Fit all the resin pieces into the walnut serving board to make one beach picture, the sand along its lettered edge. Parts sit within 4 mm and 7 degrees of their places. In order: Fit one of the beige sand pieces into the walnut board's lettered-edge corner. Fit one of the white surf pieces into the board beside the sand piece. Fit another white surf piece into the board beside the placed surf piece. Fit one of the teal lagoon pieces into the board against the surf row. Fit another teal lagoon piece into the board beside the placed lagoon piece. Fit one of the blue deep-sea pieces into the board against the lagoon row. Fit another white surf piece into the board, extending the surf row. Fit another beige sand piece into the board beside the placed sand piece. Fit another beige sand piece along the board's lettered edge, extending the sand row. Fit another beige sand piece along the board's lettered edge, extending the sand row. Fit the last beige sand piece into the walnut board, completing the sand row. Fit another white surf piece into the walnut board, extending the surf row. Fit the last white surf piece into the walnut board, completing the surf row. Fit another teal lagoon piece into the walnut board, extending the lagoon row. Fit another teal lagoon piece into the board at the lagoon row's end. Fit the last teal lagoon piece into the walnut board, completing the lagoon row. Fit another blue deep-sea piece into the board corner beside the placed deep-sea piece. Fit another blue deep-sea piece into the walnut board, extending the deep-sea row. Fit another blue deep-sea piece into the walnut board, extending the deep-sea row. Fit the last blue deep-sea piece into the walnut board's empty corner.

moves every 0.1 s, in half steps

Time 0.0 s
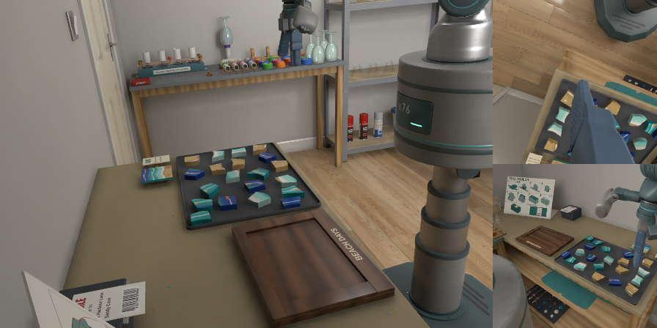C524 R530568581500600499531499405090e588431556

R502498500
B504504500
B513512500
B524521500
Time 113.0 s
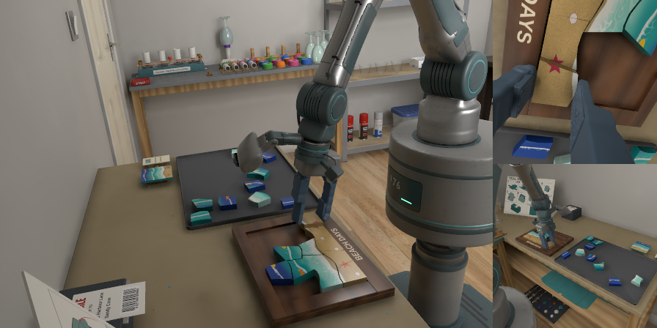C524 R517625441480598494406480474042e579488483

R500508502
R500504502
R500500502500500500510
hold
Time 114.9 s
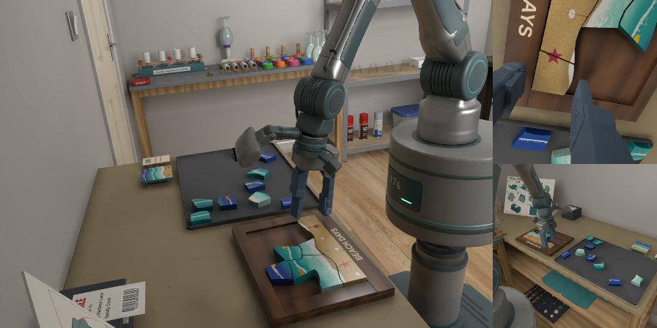C524 R516621442481598493407480471052e580486484

R463488549502472500500
R449492568500462500500
R440496583500454498500
R439498585502450500500
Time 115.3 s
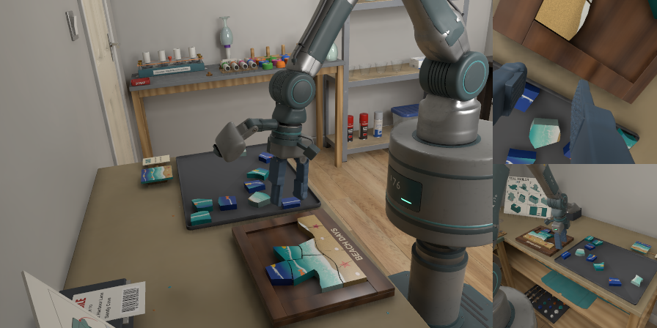C524 R505620456484598488419480445052e575486492

R441502584502452500500
R447508579502456500500
R460514560500466500500
R475516538500478502500
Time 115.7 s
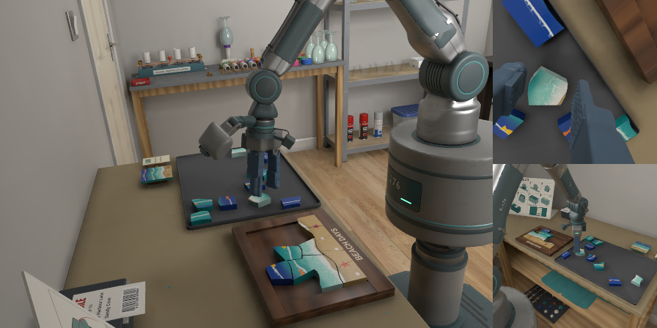C524 R494623471488598484437480425052e566490500

R490512519502490502500
hold
hold
hold
hold
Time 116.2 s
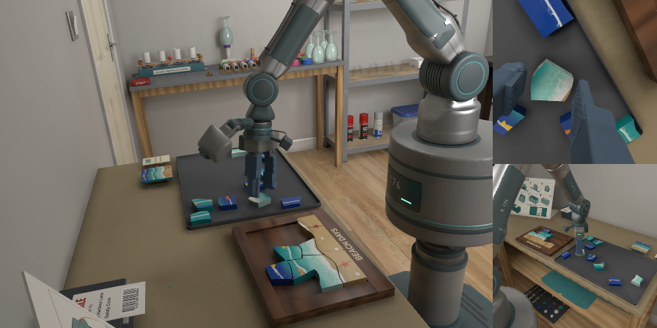C524 R493624472488598485439481423052e565491501

hold
R504498499
hold
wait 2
R498502498
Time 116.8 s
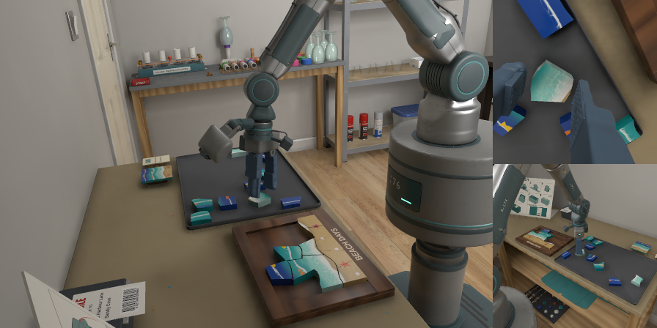C524 R494624472488598485439481423052e565491501

R496506499498500502500
R498512498
R500514502
R502514500
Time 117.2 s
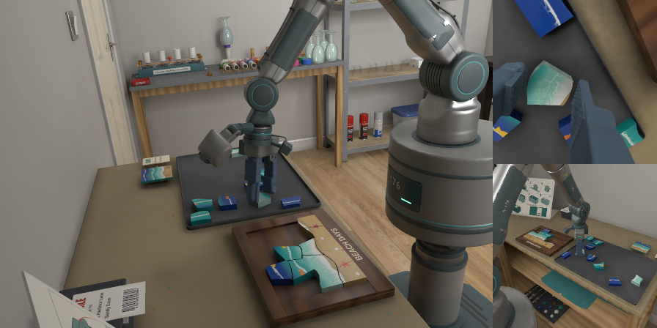C524 R493627472487598485439480423052e563492501

R502512500
R502508500
R500502502500500500491
hold
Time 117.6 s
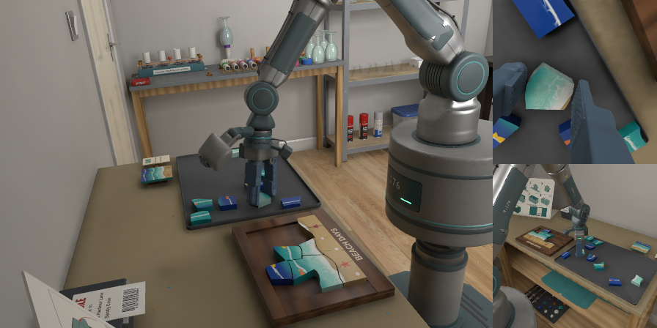C524 R493629472487598485439480423052e562493500

hold
R502498500
R502494500
R502476500
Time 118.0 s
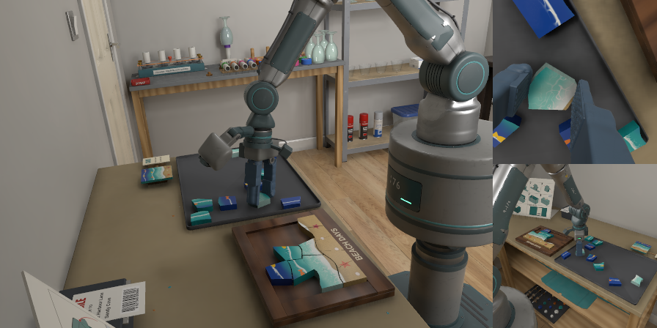C524 R493628472487598485439480423047e562493500

R504458499500498500495
R510452488500486500500
R518460470500468500500
R533474444500438498500
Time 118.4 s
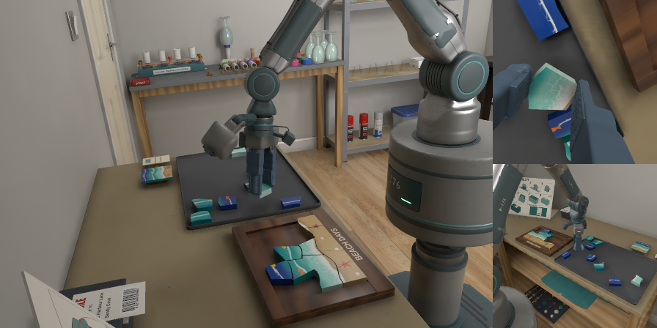C524 R495620467490598483453480414047e567490501

R547486424500412498500
R558496418500396498500
R563498421500390498500
R562498429500386498500
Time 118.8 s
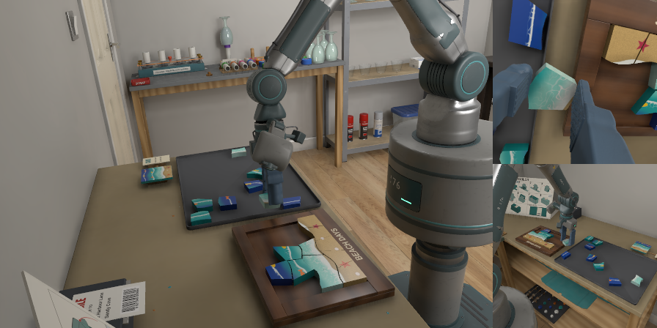C524 R507619450504598481526481405047e568490494

R560498438500386498500
R555498449501386496500
R548498459501386496500
R537496463500386498500
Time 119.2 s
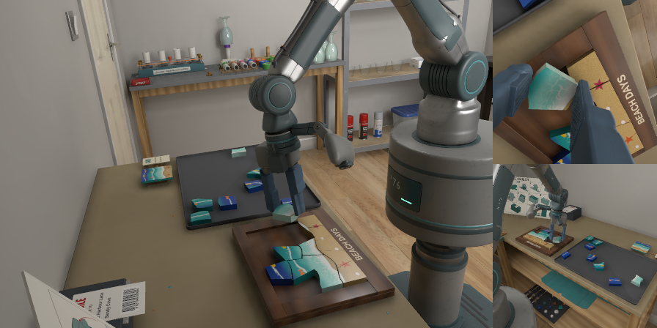C524 R518619440517598491588480457047e569493485

R530498467500388498500
R518500471502392498500
R509502476502400500500
R502504483500426500500
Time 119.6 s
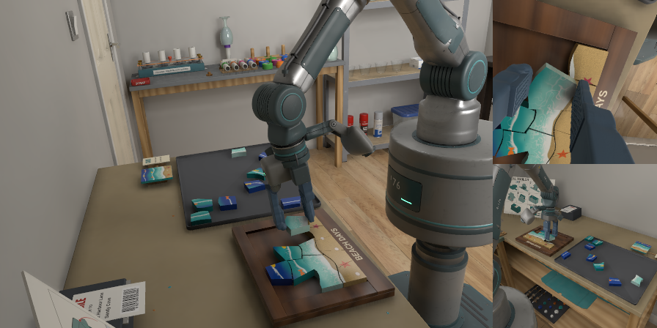C524 R521620433519598506594480529047e570497477

R500506490500454500500
R499504496500478500500
hold
hold
hold
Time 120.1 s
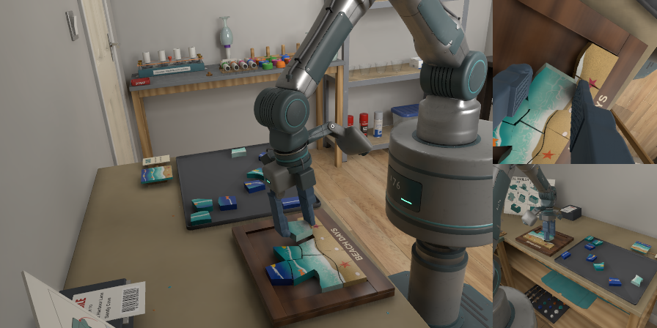C524 R521621432518598509588480543047e570499474

hold
hold
hold
R501496504
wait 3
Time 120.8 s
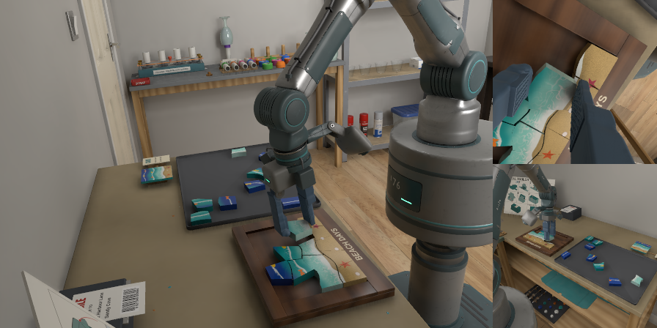C524 R521621433518598509588480542047e570499474

R502500500500498500500
R502504500
R500508500
R500508500
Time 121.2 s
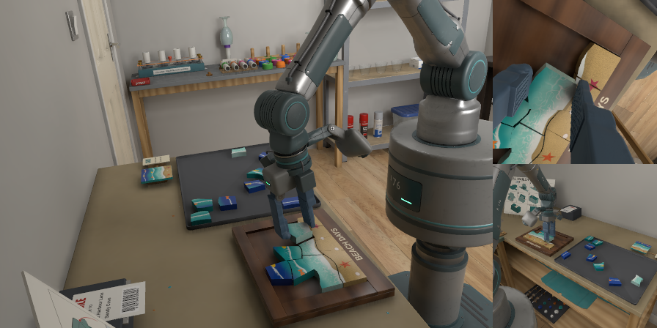C524 R521622432518598509588480543047e569500474

R502508502
R506506501
R508506500
R506508501
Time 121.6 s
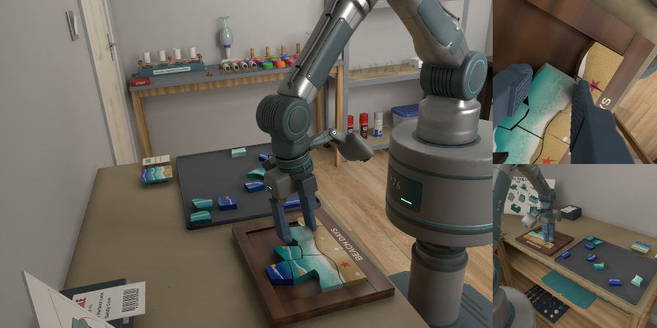C524 R522624432518598509588480543047e569500473

R502506502
R501502504
R501498504498498500510
R503498503
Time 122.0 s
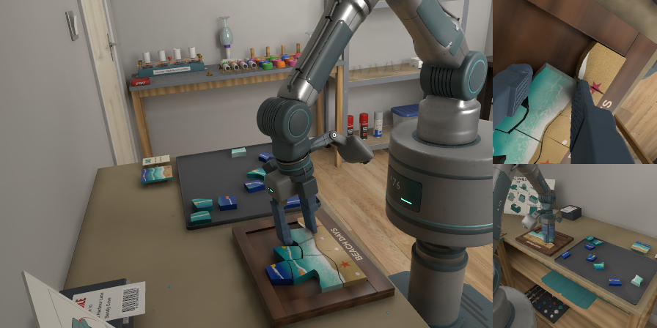C524 R522625432518598508588480544047e568501473

hold
hold
hold
R500496502500500500492
hold
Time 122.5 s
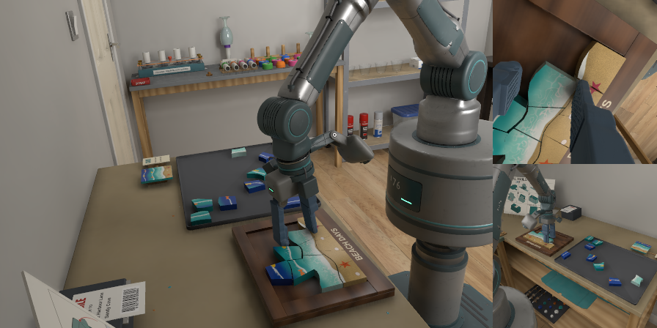C524 R522625432518598508588480544057e569501473

hold
hold
hold
R502486502
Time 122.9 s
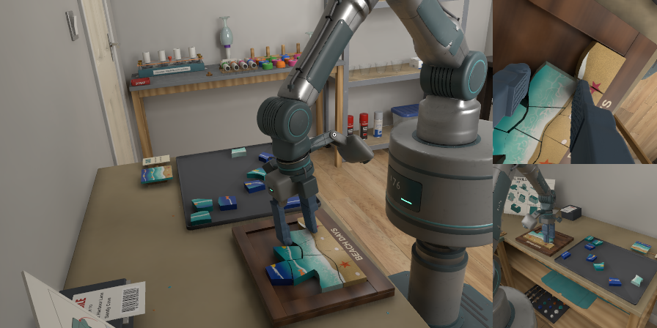C524 R522625432518598508588480544049e569501473

R501474504500502502500
R501472512500512502500
R501480524500524500500
R497488542500546500500
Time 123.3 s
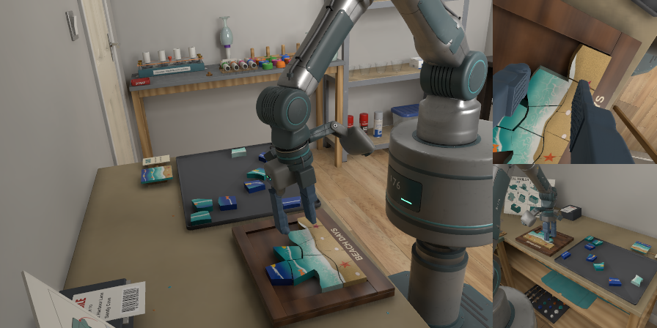C524 R522621435518598507593481532049e570498476

R492494559500566500500
R489496570498578500500
R484496575498584500500
R478496576500584500500
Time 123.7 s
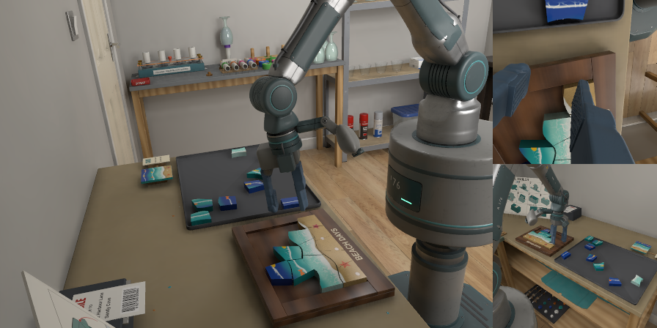C524 R519620450519598495595480476049e569493486

R470498578500584500500
R464498579500584500500
R460498582500584502500
R457498587500584502500
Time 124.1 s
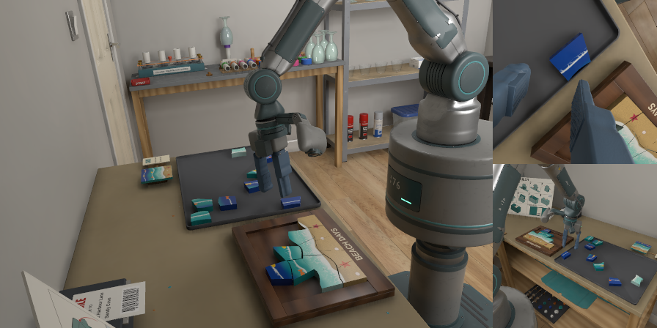C524 R510621467513598485563480425049e567490498

R454498590500584502500
R451498595500584502500
R448498599500584502500
R447496606500584502500
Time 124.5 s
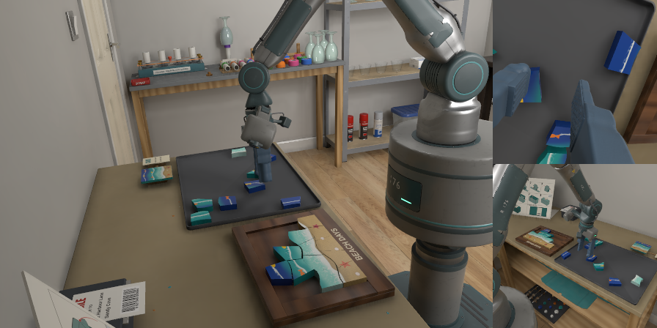C524 R499620487502598480507480402049e565489509

R446498612500584502500
R446498618502584502500
R447498624502586502500
R450496627502586502500
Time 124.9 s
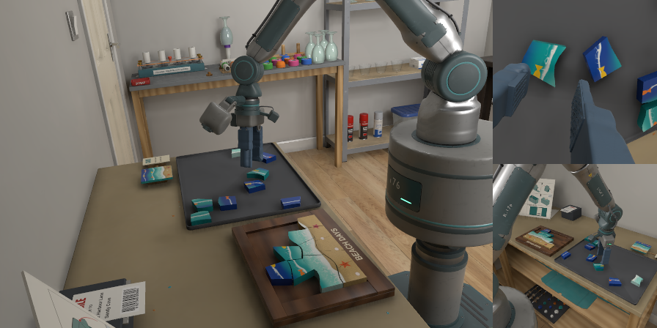C524 R487620513490598482447480417049e563490521

R453496633502584502500
R458498636502584502500
R463500639503584503500
R468500638505580503500
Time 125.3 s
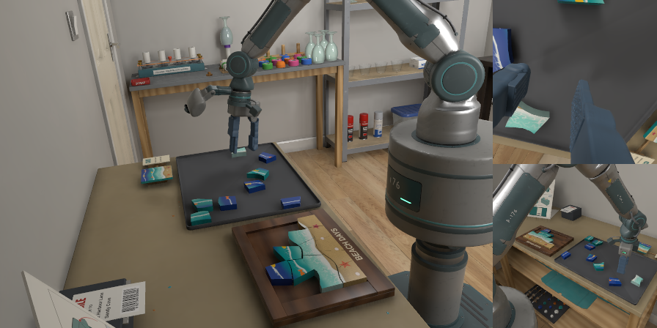C524 R478621542482598491409480464049e561493533

R475504628504574501500
R482512596502556502500
R490516559502534502500
R497510525504516501500
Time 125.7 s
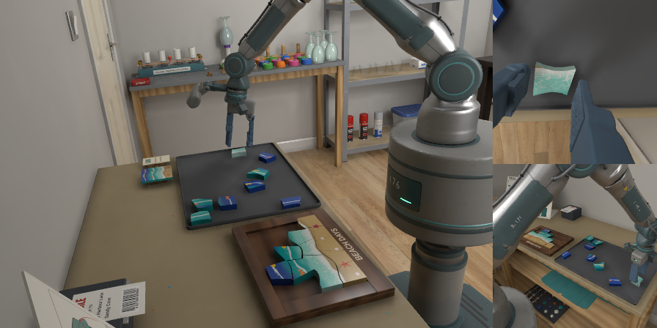C524 R475624560480598498402480498049e558497541

R499502506
hold
hold
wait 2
R503498497
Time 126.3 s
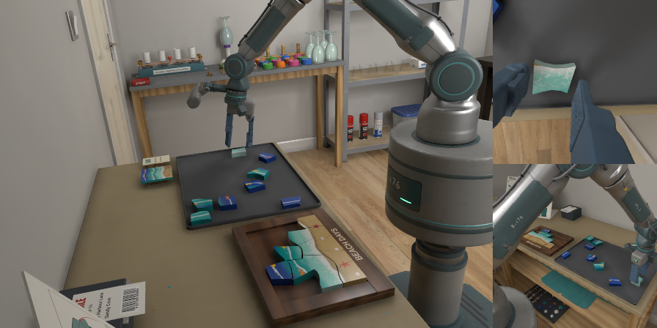C524 R475624560480598500402480499049e558498541

R503496495
hold
hold
R502498500
hold
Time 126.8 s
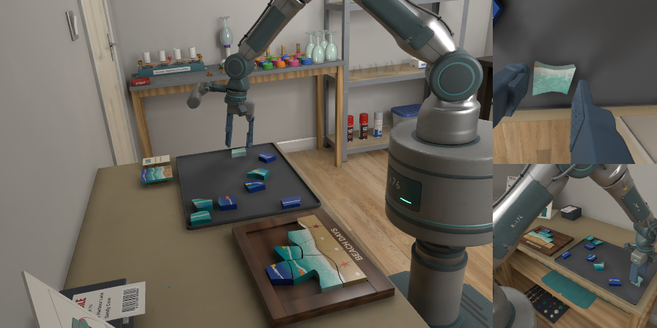C524 R475624560480598500402480498049e558498540

R502504500
R502516500
R502522502
R502518502
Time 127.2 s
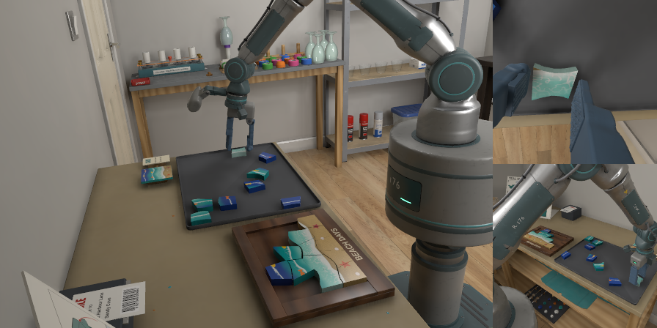C524 R475627560480598500402480498049e556499541

R502508500
R503504497
R503500497500498500492
hold
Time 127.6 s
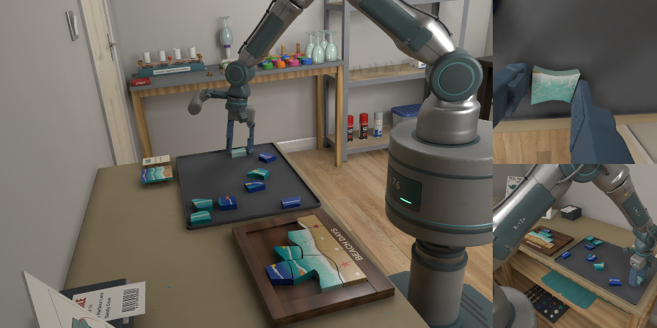C524 R475629560480598500402480498049e555500541

hold
hold
R502486500
R502466500500502500495
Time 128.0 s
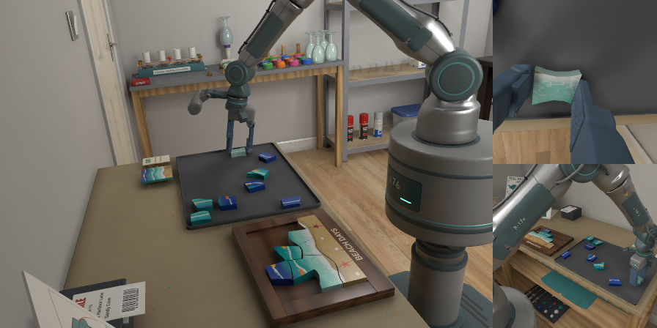C524 R475629560480598500402480498045e556500541

R504452489500498500500
R506452472500490500500
R512466442500480500500
R519480408500468500500
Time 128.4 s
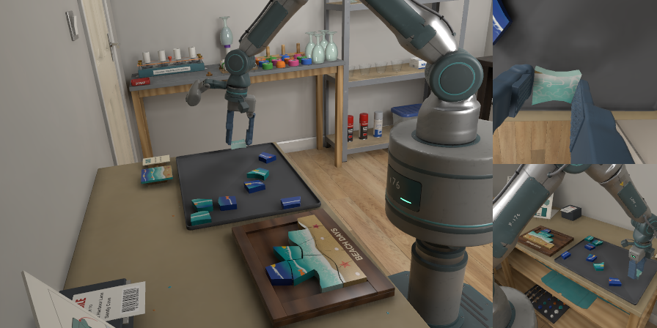C524 R476620554480598498402480491045e560494538

R526492382500458500500
R531496368498452498500
R534496364498450498500
R536498363498450498500
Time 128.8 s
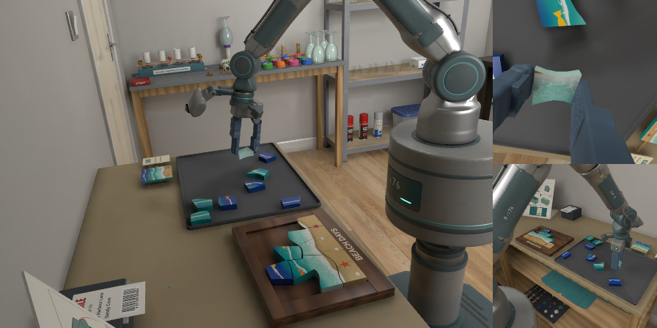C524 R482619528482598493411481459045e563490526

R536498365498450498500
R539498367498450498500
R539498367498450500500
R541496368498450500500
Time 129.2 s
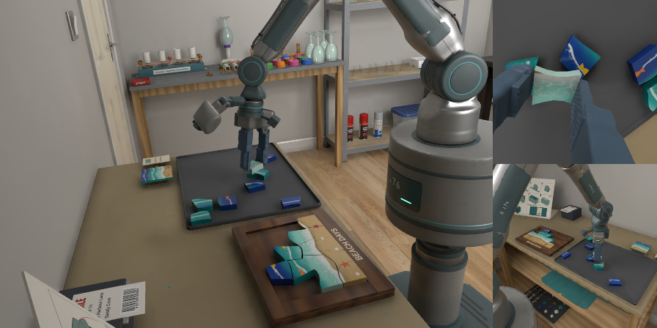C524 R489619500486598487431481430045e566488515

R542496370498452498500
R544498372498452498500
R544500374498450498500
R545498376498450498500
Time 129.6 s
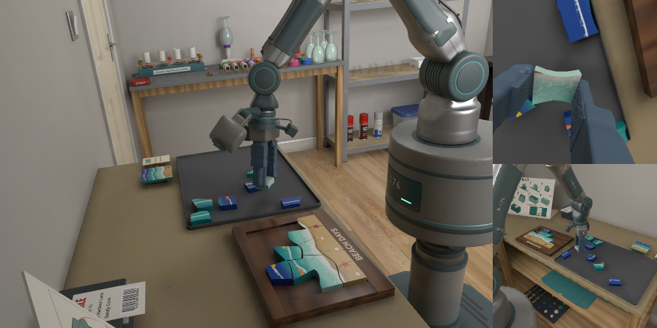C524 R499619473492598483460481410045e569487503

R545496378498450498500
R546496380498450498500
R544500384498452498500
R542502391498454500500
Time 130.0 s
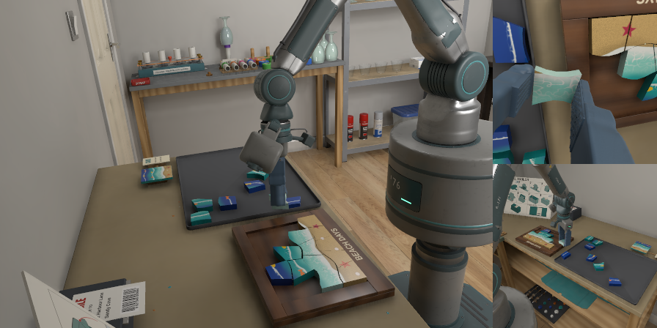C524 R508619448499598481494481402045e571489491

R536504410498462500500
R526506439498474498500
R514506468498486498500
R506502489
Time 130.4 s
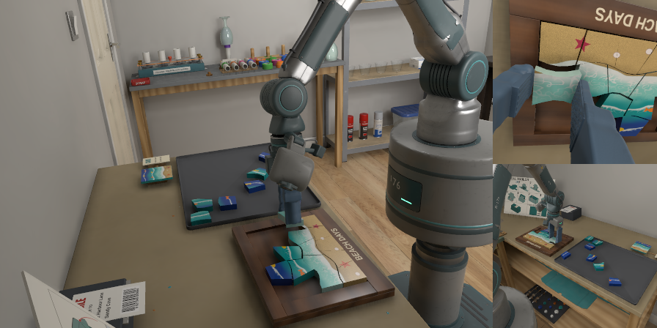C524 R514621433503598481515481403045e571492484

R502498500500498500500
hold
R500498502500500500500
R500496502
hold
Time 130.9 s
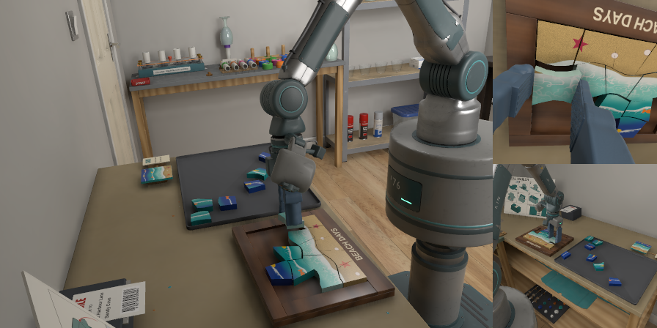C524 R514621433503598481515480403045e571492484

R499496506
hold
hold
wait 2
R502500502500498500500
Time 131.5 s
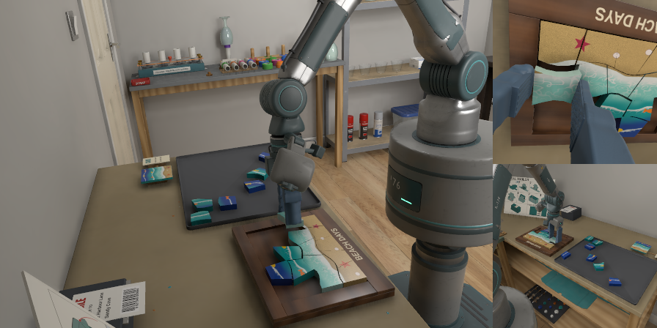C524 R514621434503598481515480403045e571492484

R503506503
R503508503500498500500
R503508503
R506508501
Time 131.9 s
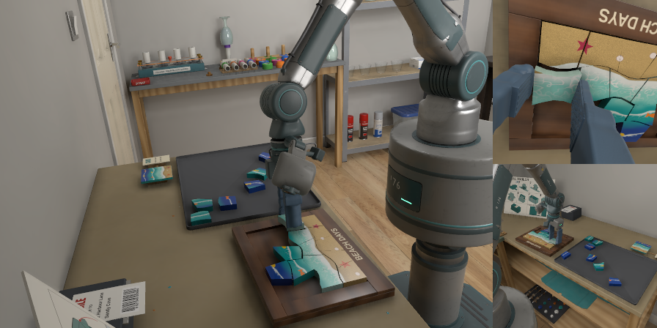C524 R514623434504598481517481403045e570493484

R508508498
R506506499
R502506500
R502504502
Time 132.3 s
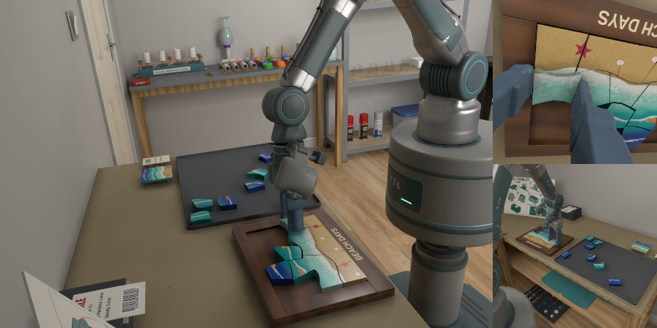C524 R515625433504598481517481403045e570494483

R500502502498500500510
hold
hold
hold
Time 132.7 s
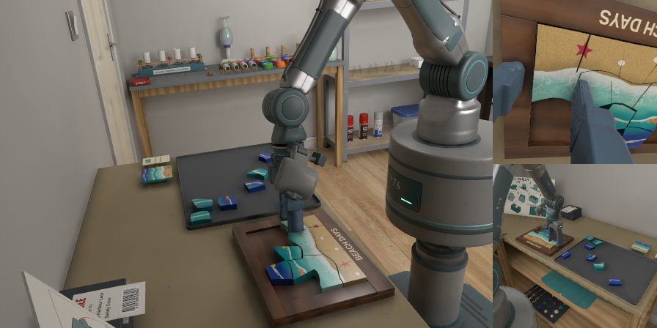C524 R515626433503598480517480403055e569494483

hold
R502496502500500500492
hold
hold
